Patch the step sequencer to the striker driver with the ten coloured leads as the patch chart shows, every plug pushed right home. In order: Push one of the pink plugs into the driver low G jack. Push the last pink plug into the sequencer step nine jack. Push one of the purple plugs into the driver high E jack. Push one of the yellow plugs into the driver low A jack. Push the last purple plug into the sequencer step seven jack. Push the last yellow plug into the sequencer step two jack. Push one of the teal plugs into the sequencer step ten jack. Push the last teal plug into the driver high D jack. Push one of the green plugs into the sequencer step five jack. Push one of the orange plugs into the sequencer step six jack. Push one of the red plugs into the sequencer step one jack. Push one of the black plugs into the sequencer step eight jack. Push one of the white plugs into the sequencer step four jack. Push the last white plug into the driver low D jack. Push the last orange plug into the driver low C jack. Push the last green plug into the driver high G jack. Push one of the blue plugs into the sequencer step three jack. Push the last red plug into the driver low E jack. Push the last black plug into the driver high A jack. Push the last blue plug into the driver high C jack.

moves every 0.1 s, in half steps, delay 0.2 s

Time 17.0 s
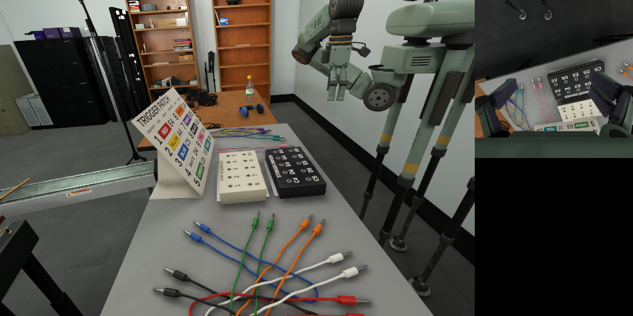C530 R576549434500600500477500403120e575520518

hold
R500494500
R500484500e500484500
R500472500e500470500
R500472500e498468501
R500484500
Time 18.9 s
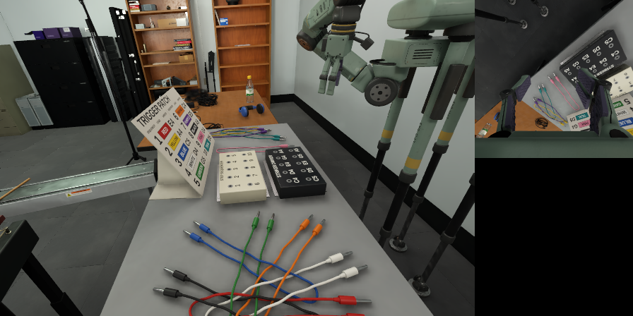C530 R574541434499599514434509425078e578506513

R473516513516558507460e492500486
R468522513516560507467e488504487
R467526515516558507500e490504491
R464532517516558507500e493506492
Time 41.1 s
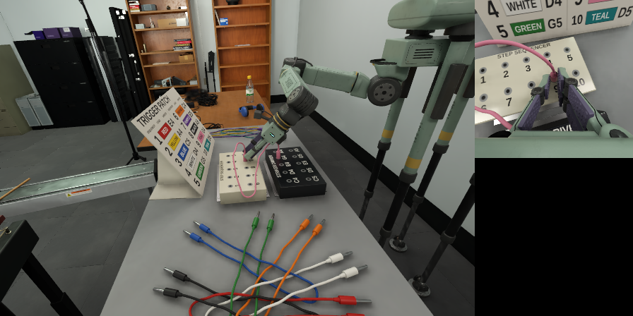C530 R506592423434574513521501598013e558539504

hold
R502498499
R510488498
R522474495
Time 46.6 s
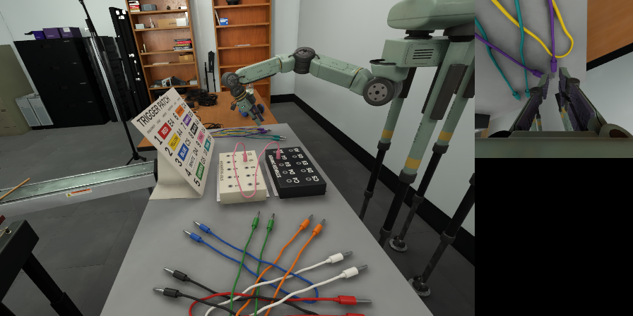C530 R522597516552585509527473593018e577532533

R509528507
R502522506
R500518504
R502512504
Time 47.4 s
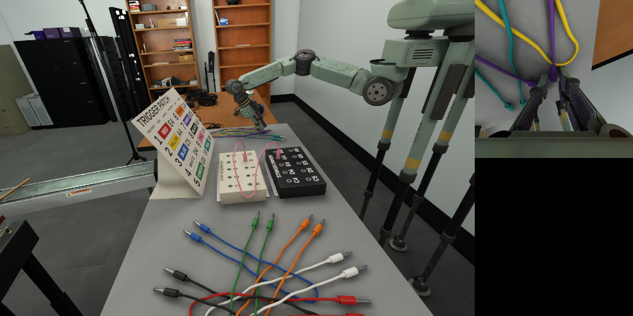C530 R525606518552585510526473593018e579535536

hold
hold
hold
R498502501500500500482
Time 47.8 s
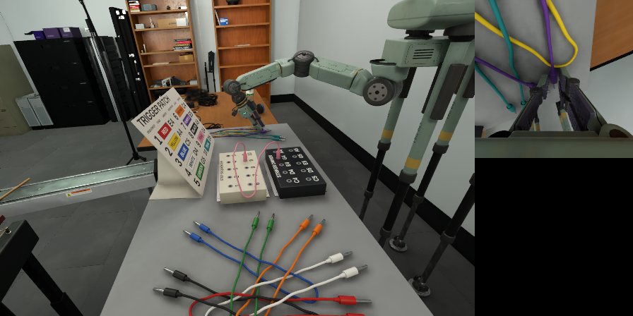C530 R523606519552585510526473593018e577536535

hold
hold
R499502498
hold
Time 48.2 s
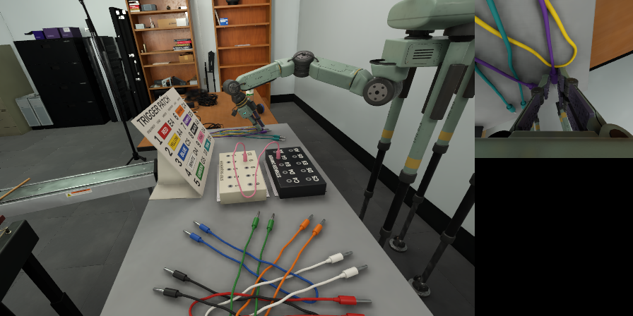C530 R523606519552585510526473593014e577536534

hold
hold
hold
R499486498
R499468498501500502500
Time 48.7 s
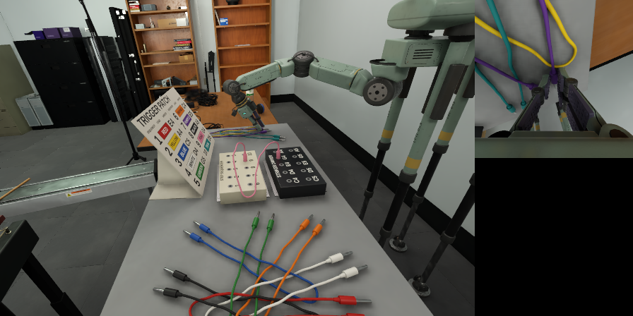C530 R523606519552585510526473593013e577536534

R501444497500498506500
R504428494500496511500
R508424488502494521500
R510428481501492530500
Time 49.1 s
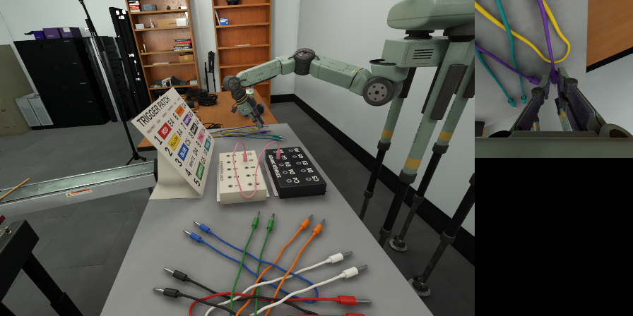C530 R523598518549586511526474593013e580530535

R513434473501490534500
R514440466502490536500e563454526
R518444454502490536500e557480533
R519444445502490536500e546500533
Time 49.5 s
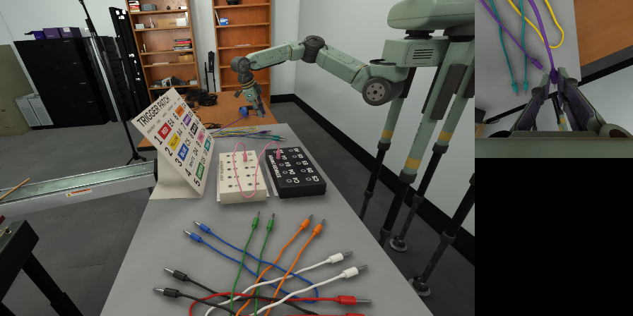C530 R525583514529595515525477594013e592518539

R522446433502490536500e534510530
R523448419501492539500e523508521
R528454409500492537500e514498507
R530460404501494534500e496504500
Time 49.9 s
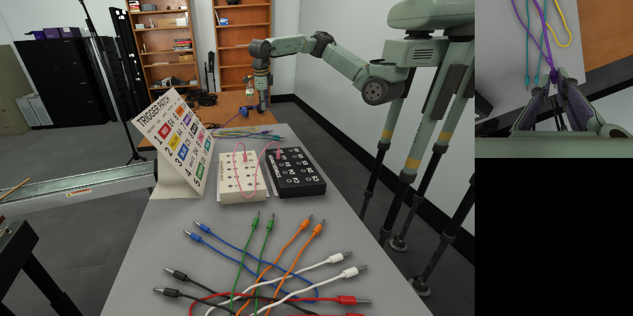C530 R528573504505598519524481595013e599518544

R529466402502494532500e485498489
R528470398499494530500e478490479
R529474396499494530500e462496470
R529478396501494530500e455492462
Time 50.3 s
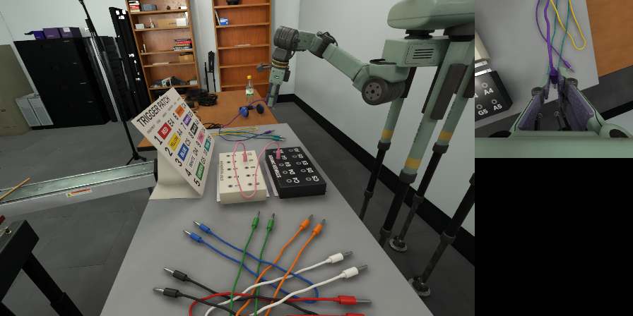C530 R534565484479596520524485596013e599518544

R529486396501494530500e443492450
R530488393501496530500e438490437
R529492396499496529500e440484427
R530498393499496530500e434486412
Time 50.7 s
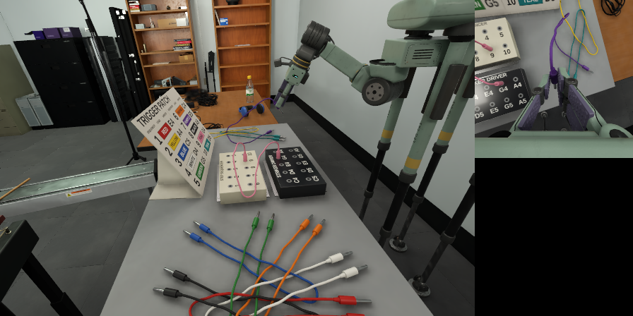C530 R540560460456587520522489597013e587515533

R530504393500496532500e440478399
R530512393501494534500e440486384
R528520398500496537500e445488374
R525528408500496537500e458486370
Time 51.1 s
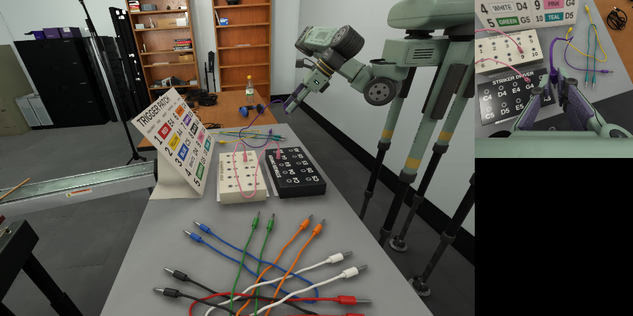C530 R545560438437575519522493597013e574511513

R525542417501496539500e472480362
R522552431500496537500
R516562448499496529500
R508562471499498513500
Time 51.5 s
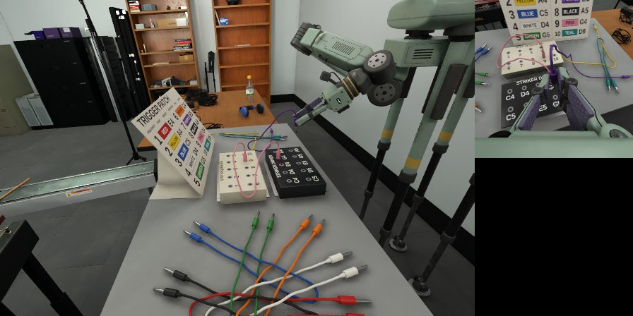C530 R550567419419555518521498598013e566508485

R504552488500500504500
R503534497
R502520499
R500510500
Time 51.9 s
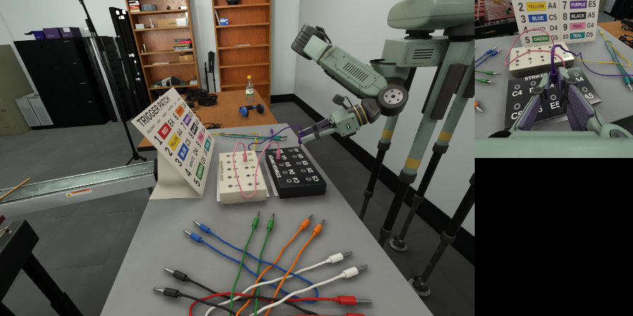C530 R551577414413547518520500598013e564511474

hold
hold
hold
hold
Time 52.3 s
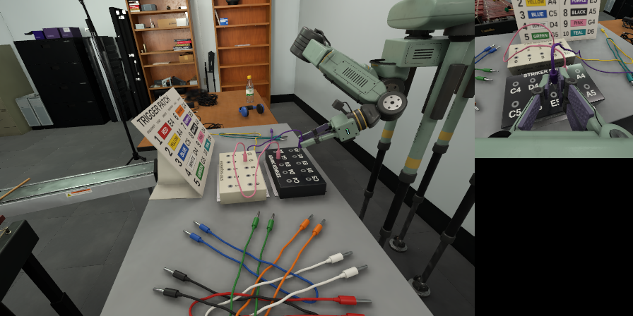C530 R552580414413547518520500598013e563513473

hold
R502508499492504501500
R502518499486508502500
R502522499489506500500
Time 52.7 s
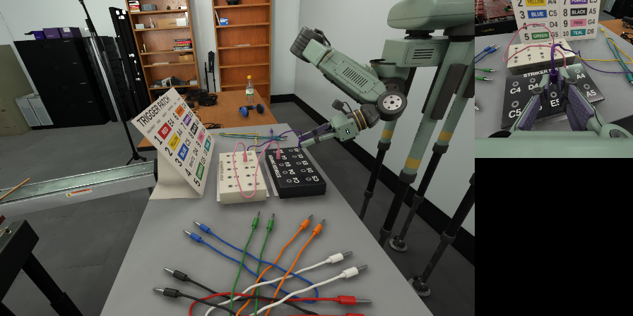C530 R552580414414547518520500598013e563513473

R499520498496502500500
R500520500
R500524500
R502528499
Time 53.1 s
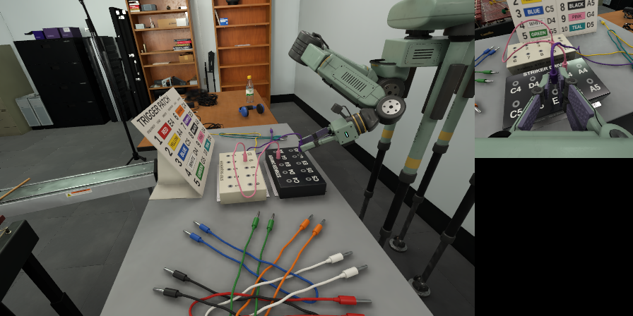C530 R552584413414548518524507597013e561516472

R500526500499500498500
R500520500496500484500
R500512500494500470500
R500504500494500468500
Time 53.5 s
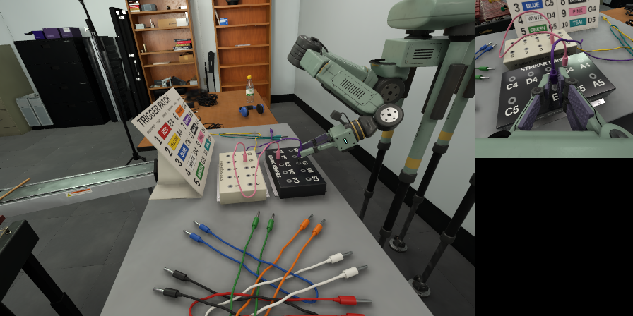C530 R552589413414548517524507597013e560519470

R502504499495500472500
R502504499497500476500
R502506499497498476500
R500506500496498474500
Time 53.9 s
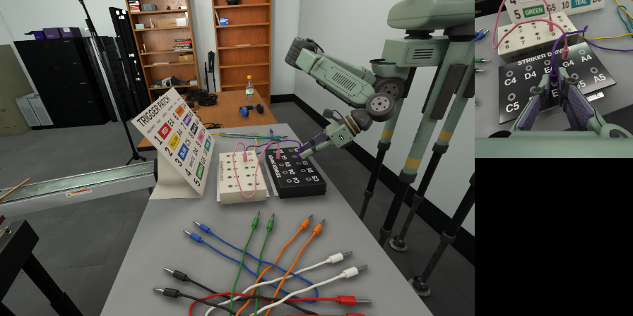C530 R552590413425564515525506597013e559520480

R500506500496500474500
R500504500496500474500
R502506499495500478500
R503512501497500486500
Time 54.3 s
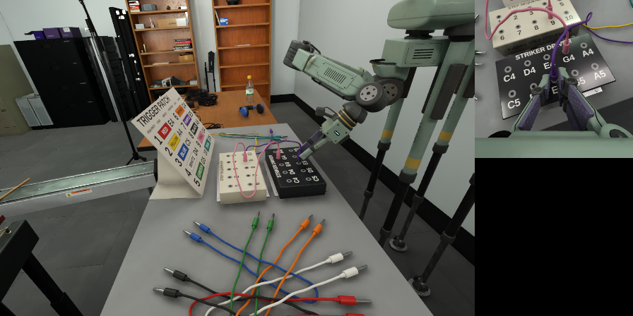C530 R552590413436576513526505596013e559523487

R503520501
R504528500500498496500
R504534498
R503534501
